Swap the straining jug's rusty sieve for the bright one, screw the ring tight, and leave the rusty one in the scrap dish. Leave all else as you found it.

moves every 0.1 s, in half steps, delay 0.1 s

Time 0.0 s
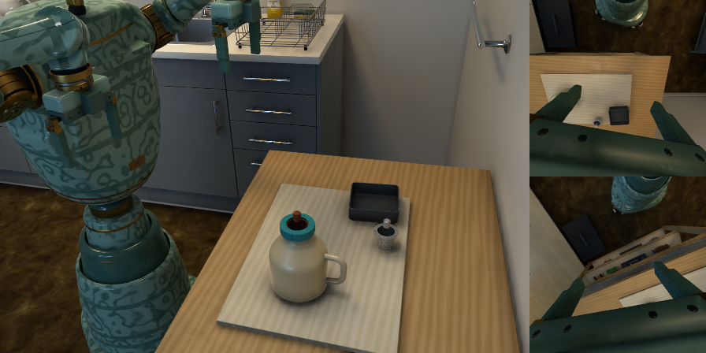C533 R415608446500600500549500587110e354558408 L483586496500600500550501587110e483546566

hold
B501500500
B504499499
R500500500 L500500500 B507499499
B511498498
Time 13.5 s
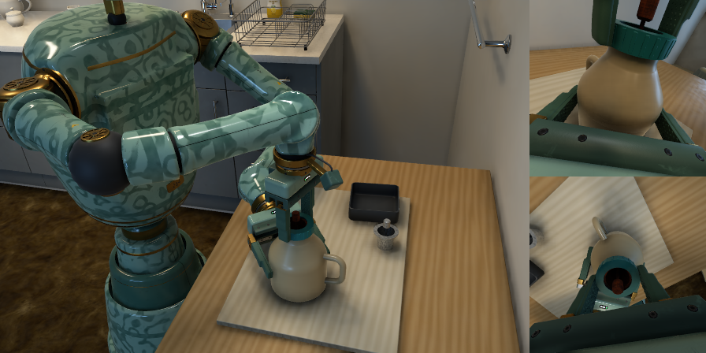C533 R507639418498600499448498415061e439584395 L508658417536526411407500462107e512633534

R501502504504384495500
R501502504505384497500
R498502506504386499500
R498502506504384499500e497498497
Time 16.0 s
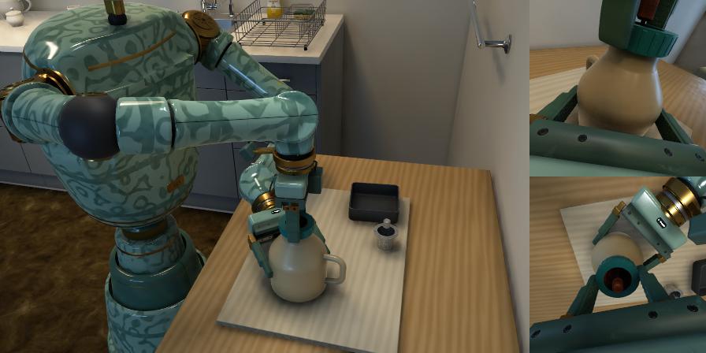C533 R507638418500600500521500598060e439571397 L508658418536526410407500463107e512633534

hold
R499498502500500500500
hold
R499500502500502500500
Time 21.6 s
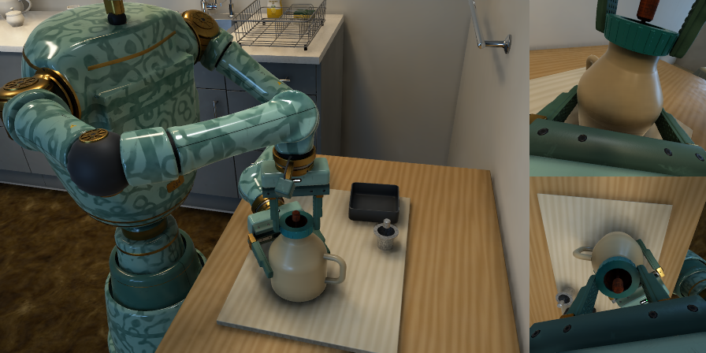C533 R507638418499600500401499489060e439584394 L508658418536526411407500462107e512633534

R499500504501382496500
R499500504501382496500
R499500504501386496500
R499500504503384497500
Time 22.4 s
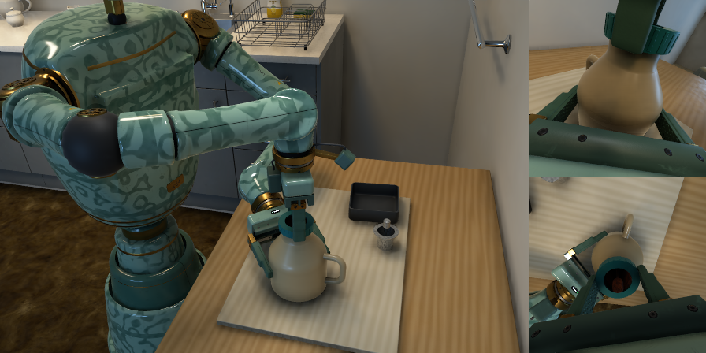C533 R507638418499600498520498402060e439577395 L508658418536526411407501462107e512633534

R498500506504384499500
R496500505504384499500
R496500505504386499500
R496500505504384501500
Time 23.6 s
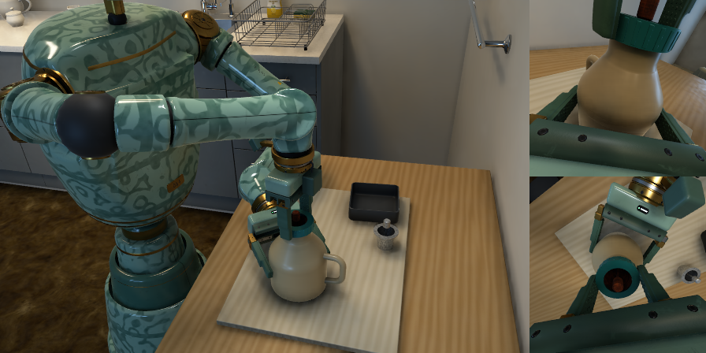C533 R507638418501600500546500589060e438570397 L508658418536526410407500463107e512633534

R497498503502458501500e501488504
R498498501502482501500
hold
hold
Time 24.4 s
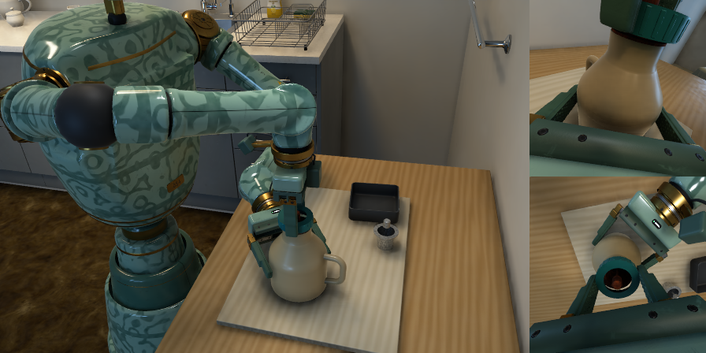C533 R507635418500600500525500597060e438567398 L508658417536526410407500463110e512633534

R500456466499528502500 L499490502
R500468444499532502500 L499480502
R500484423500536500500 L497462503
R501492413500538500500 L498446506502498501500
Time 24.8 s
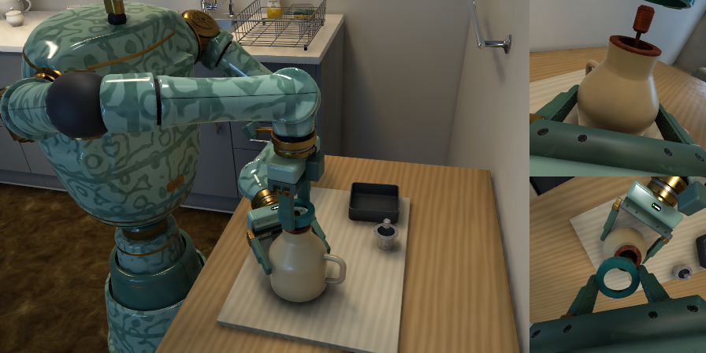C533 R507627410499600500545500589060e436563397 L508655418536526410407500463110e512632534

R500496410500536500500 L497432510508498502500
R501496415498534499500 L497426511515500507493
R501496434498526499500 L493422515522500509500
R500496458498518499500 L493422517530500511475
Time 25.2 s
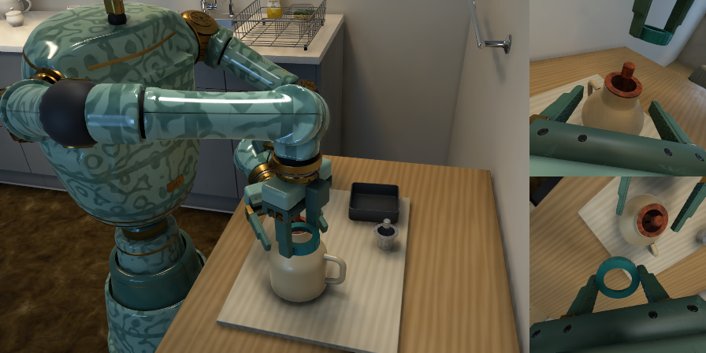C533 R507626392500600500566500575060e435565395 L507642420535533413407500462103e517625534

R499498481 L493426515532500512500
L495430509528500513487
R500500500500500500500 L495446503522500509500
R499498502 L498464501515500507500
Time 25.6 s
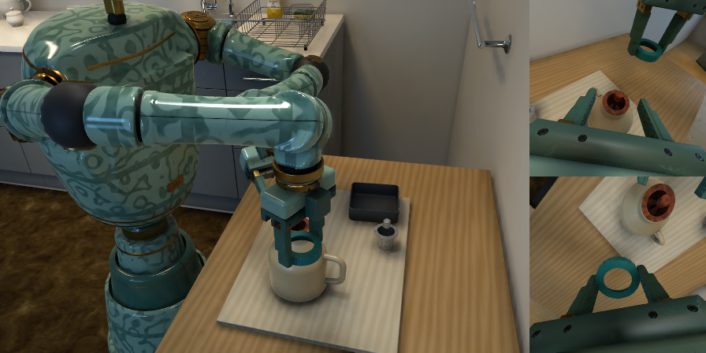C533 R507626388500600500570500572060e435566395 L506627422532553421407500462066e522608529

L499482502
hold
hold
hold
L499504498500500500494
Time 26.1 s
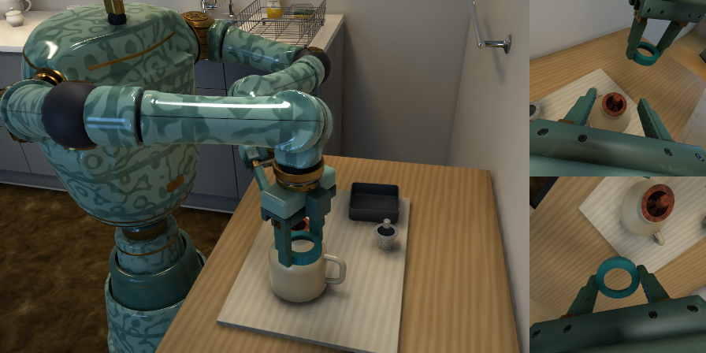C533 R507626388500600500570500572060e435566395 L506624422531557424407500462066e523603527

L502512494502500501479
L503524489
L505532485500500500490
L505532483
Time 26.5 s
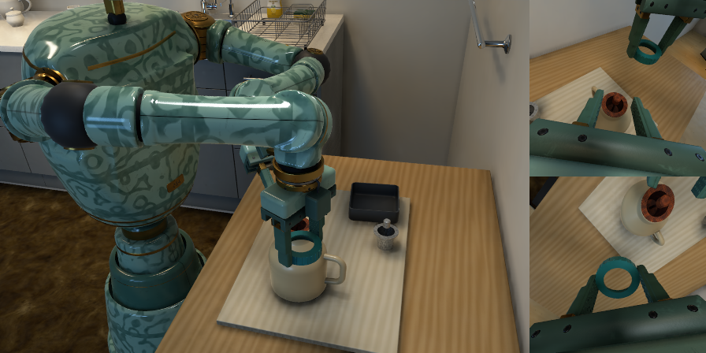C533 R507626388500600500570500572060e435566395 L507626421531558424407500462045e522604526

L505524485500500500497
L503514490
L499508496
hold
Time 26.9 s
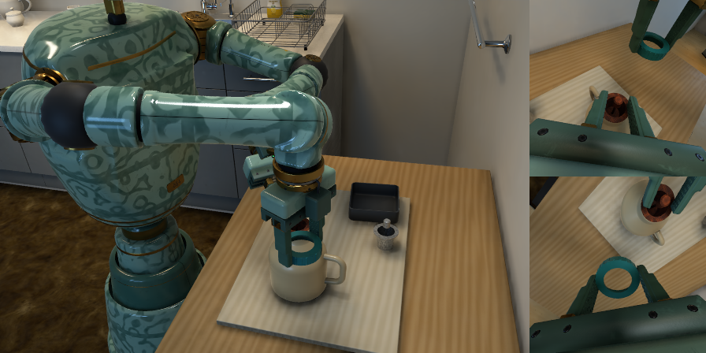C533 R507626388500600500570500572060e435566395 L508632418531558424407500462032e521607524

L500500500
L500500500498500499468
hold
L499500502500500500500
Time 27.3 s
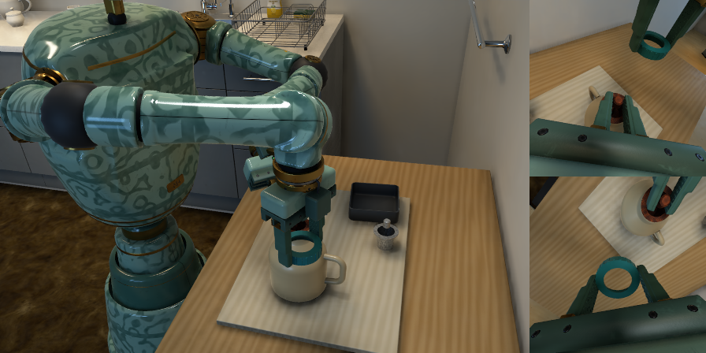C533 R507626388500600500570500572060e435566395 L508632417531557424407500462013e521607524

hold
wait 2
L499490502
L499476502
L498456499
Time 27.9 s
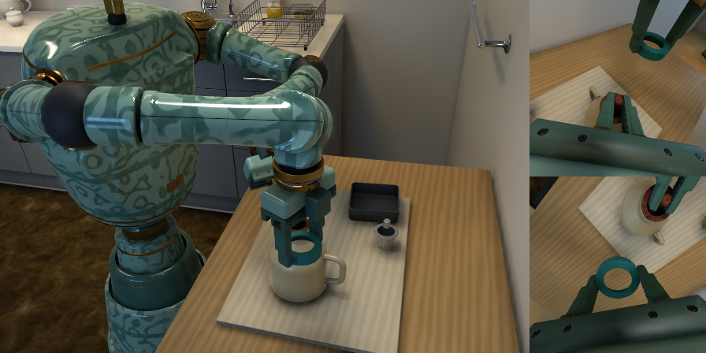C533 R507626388500600500570500572060e435566395 L508632418531558424407500462012e521607525

L501444502
L511444518500498500500
L528454538500496500500
L546480562500494500500
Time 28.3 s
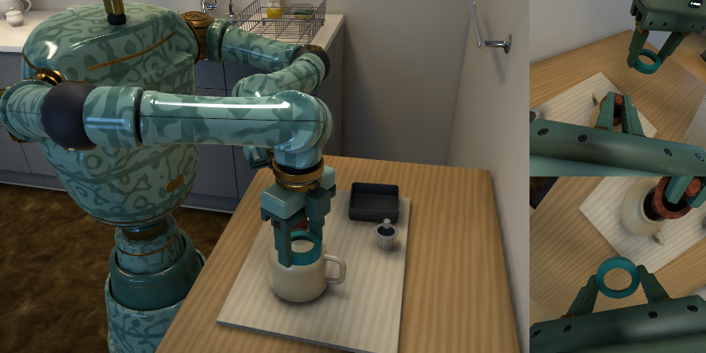C533 R507626388500600500570500572060e435566395 L509621420531557424408500462012e522601525

L558504578500492500500
L564526586500492500500
L566538587500492500500
L562544586500492500500
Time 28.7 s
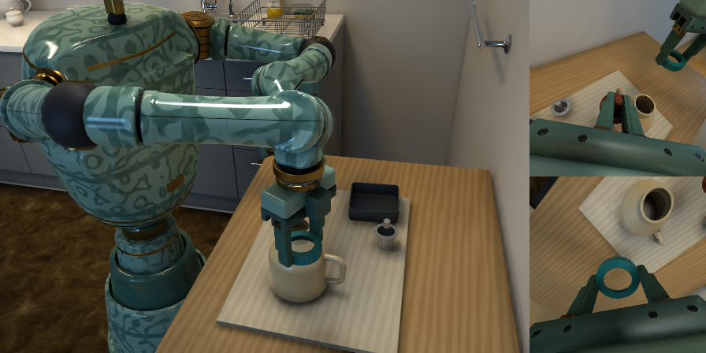C533 R507626388500600500570500572060e435566395 L521622436535557426410500457012e527601540

L562544584500490500500
L562542584502490501500
L562544586502492501500
L563544588500492500500
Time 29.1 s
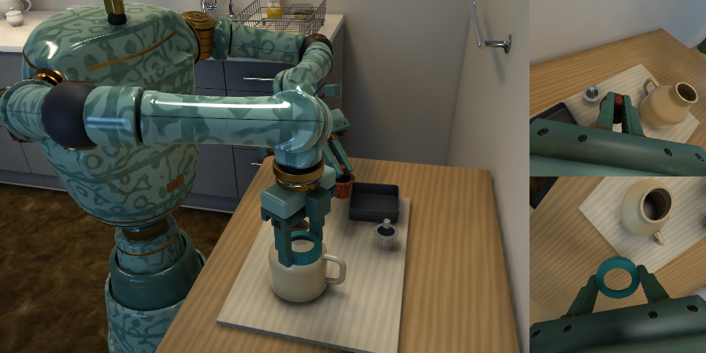C533 R507626388500600500570500572060e435566395 L535631453540558429413500451012e528605560

L564544586500492500500
L562542584500490500500
L558540578501492498500
L543530559501494498500
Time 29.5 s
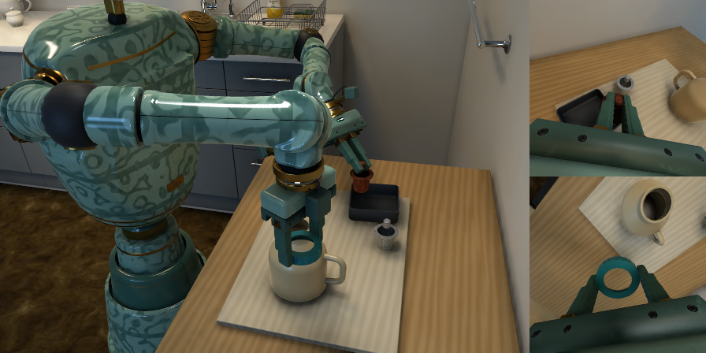C533 R507626388500600500570500572060e435566395 L546640469544558431415500447012e524606579

L528520540500496500500
L513508519
L504502507
hold
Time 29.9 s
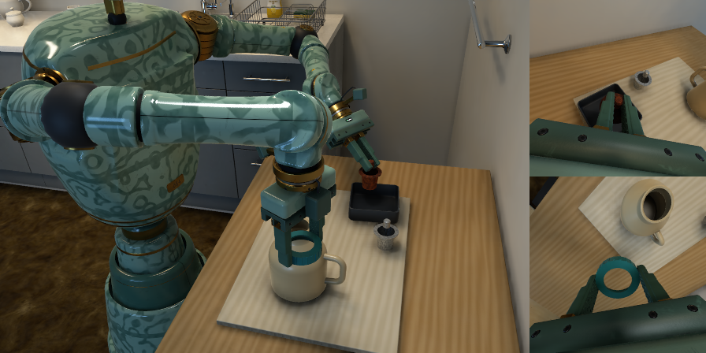C533 R507626388500600500570500572060e435566395 L553644478546557432417500444012e521606587

hold
L501506498
L501514496
L504526493
L507536492
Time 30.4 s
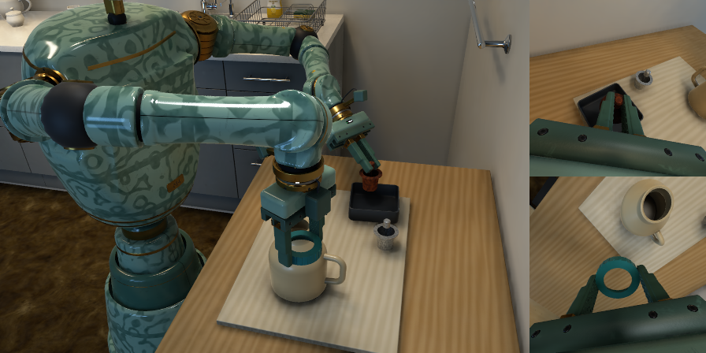C533 R507626388500600500570500572060e435566395 L553646478546557432417500444012e521607586

L507542492
L506542494
L504534495
L501524496
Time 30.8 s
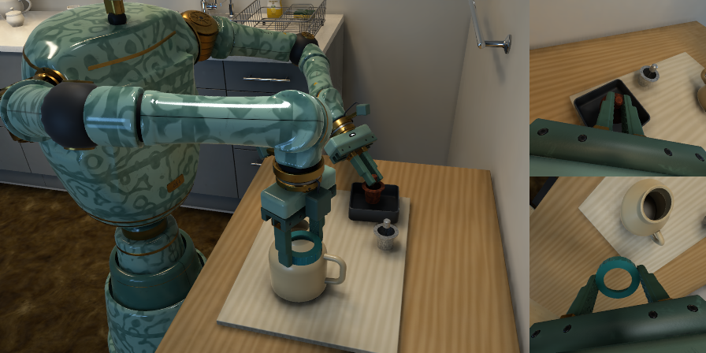C533 R507626388500600500570500572060e435566395 L555654476546557432417500444012e521611584

L498514499
L499506502
L499502502
hold
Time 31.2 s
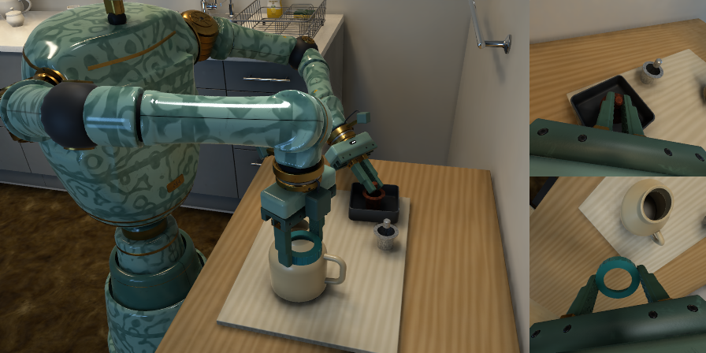C533 R507626388500600500570500572060e435566395 L555658475546557432417500444012e521613583

hold
L500502500502500501528
hold
L500502500
hold
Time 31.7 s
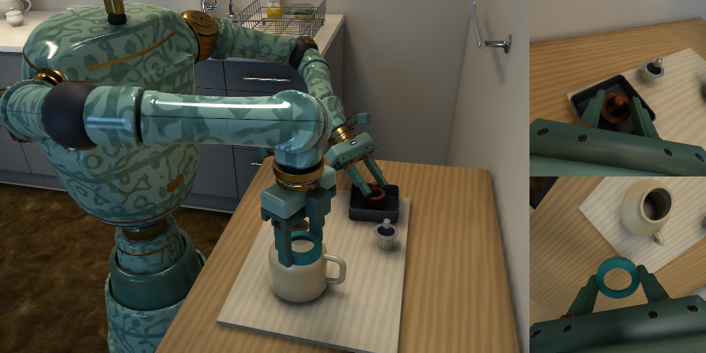C533 R507626388500600500570500572060e435566395 L555658475546558432417500444040e521613583

L498494501
L497484503
L498470501498500499505
L496454499
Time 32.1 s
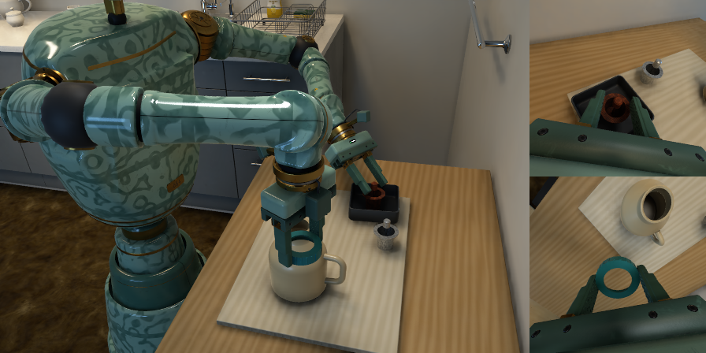C533 R507626388500600500570500572060e435566395 L555656476546558432417500444040e521612583

L493454481500500500506
L494464456500502500500
L494484431500504500507
L495500415500506500500
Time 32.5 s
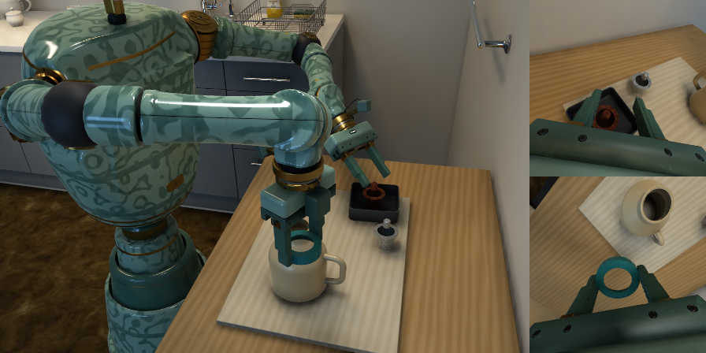C533 R507626388500600500570500572060e435566395 L554649471545557432417500444051e523609580

L492508410500506500506
L493508412500506500500
L493508427501506498500
L495504448
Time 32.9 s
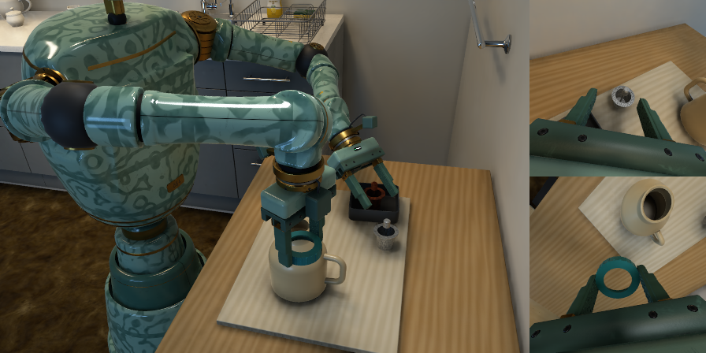C533 R507626388500600500570500572060e435566395 L553650452542558430414500448064e526612564

L497502474
L498500491
hold
hold
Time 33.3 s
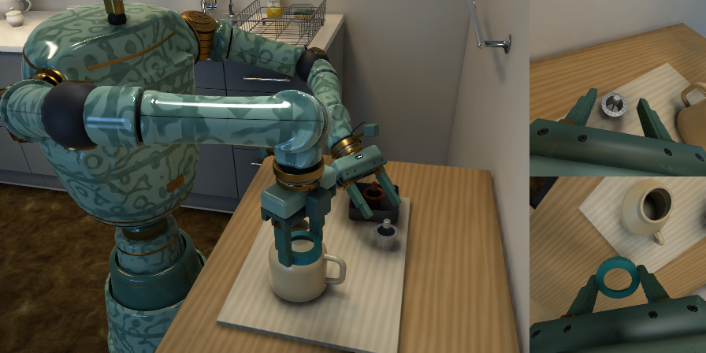C533 R507626388500600500570500572060e435566395 L553651446542557430414500449064e526613557

hold
L501504498500500500496
L504512495500500500480
L505524489
L507530485500500500490
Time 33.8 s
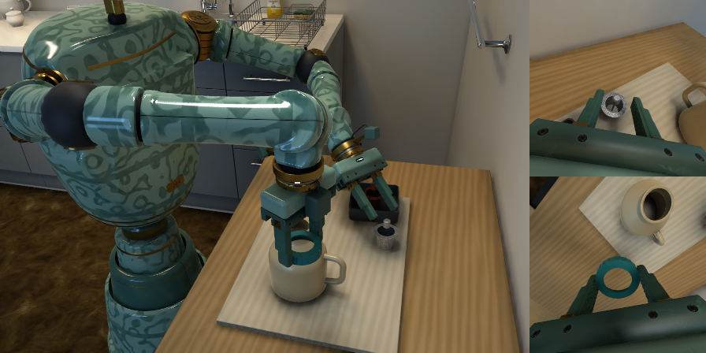C533 R507626388500600500570500572060e435566395 L553652446542557430414500449044e526613556

L507530485
L505524489
L504516493
L502508494
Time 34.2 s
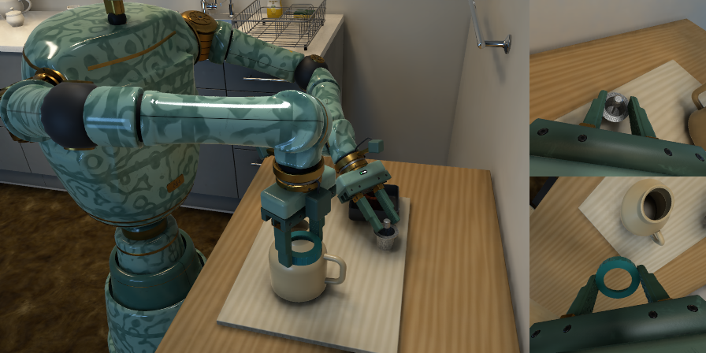C533 R507626388500600500570500572060e435566395 L555658443542558430414500449034e525616553

hold
L500500500500500500497
L499498502
L499498502500500500469
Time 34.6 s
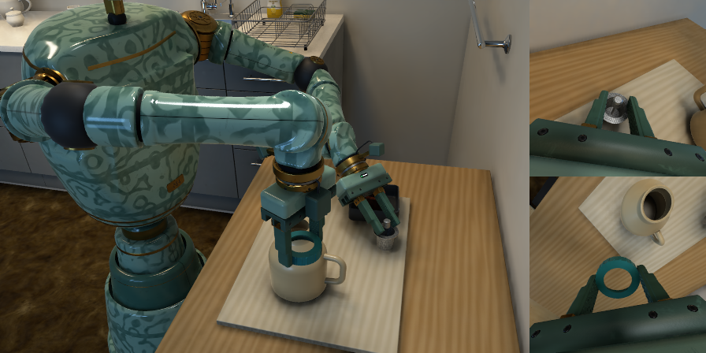C533 R507626388500600500570500572060e435566395 L555659442541558429414500449031e524617552

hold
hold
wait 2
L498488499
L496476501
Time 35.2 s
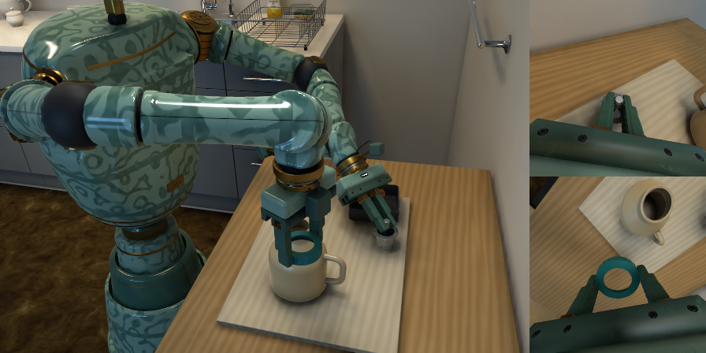C533 R507626388500600500570500572060e435566395 L555659442541558430414500449012e524617552

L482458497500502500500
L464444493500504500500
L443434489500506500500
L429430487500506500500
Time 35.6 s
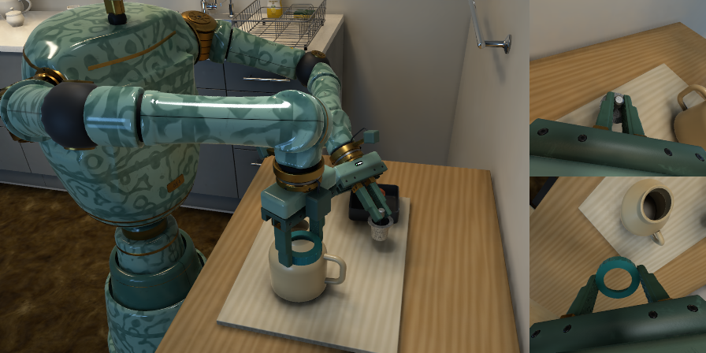C533 R507626388500600500570500572060e435566395 L550650441540557429413500451013e526613552

L419430484500506500500
L415430483499506502500
L413432482499508502500
L409436483500508500500
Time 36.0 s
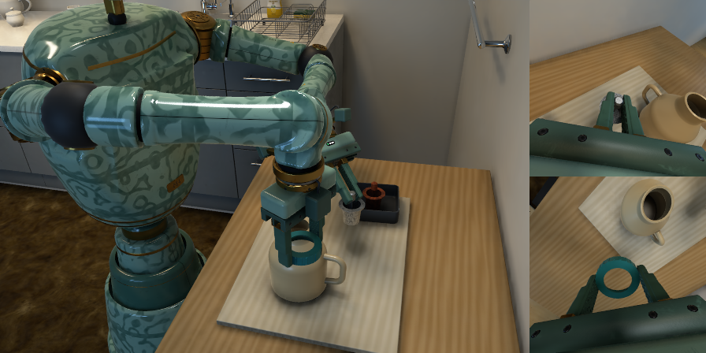C533 R507626388500600500570500572060e435566395 L534636438537558427411500455012e527608549

L407444482500508500500
L407450482500506500500
L407454482500506500500
L413458484500506500500
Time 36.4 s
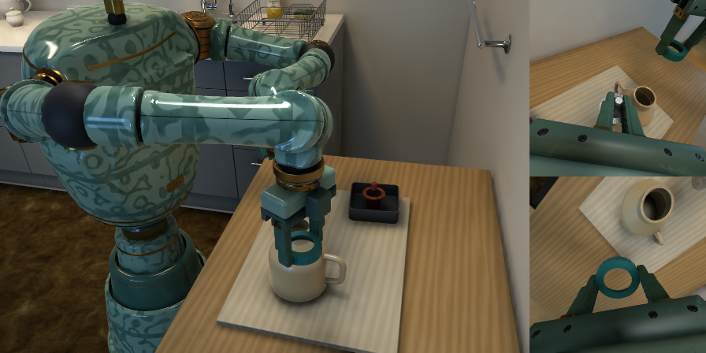C533 R507626388500600500570500572060e435566395 L517626435534558425409500459012e527603541

L433468488500506500500
L456480493
L478488496
hold
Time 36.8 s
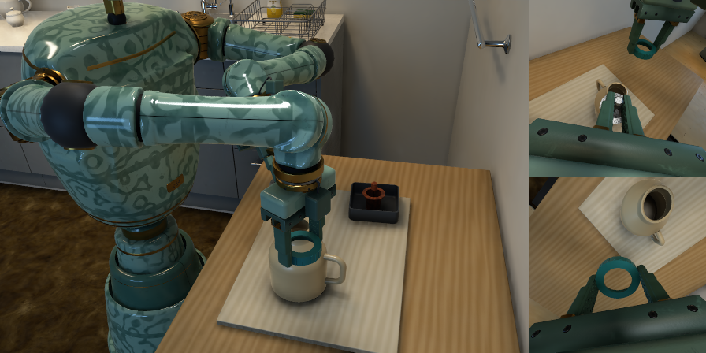C533 R507626388500600500570500572060e435566395 L503619432531558424407500462012e526599533

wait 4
L499500502
hold
L499500502
hold
hold
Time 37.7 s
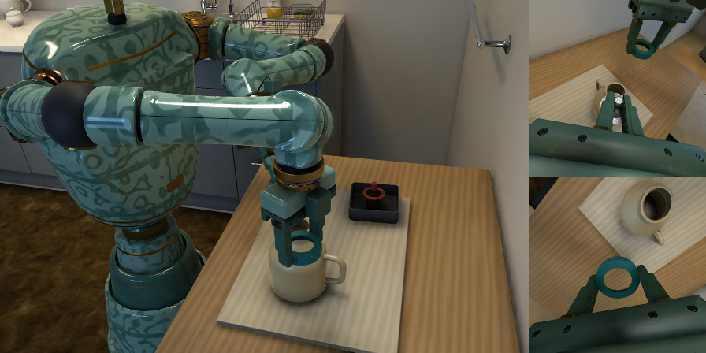C533 R507626388500600500570500572060e435566395 L502619432531558424407500462012e525599532

L502500492
L506500481
L513502464
L519504451
L520508448
